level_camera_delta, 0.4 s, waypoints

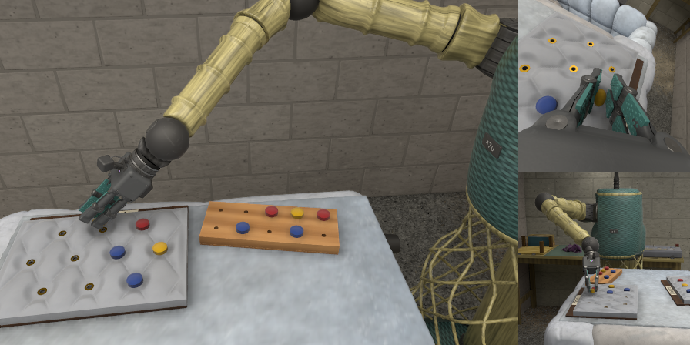R -349 601 665, -72 66 -23, -31 0 95, 19. Camera 681, 0 60 80, 100 0 0

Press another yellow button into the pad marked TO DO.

R500520500499500500481
